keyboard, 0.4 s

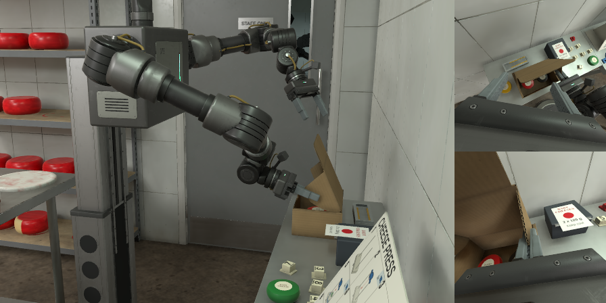R 263 444 1269, 91 33 -24, -25 0 -97, 2. L 286 226 1457, 40 80 -45, -77 3 -64, 88. Base. Camera 571, 0 24 97, 100 0 0

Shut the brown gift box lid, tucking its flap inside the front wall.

R> x2 L> d15 r8 s20 i1 e16 j1
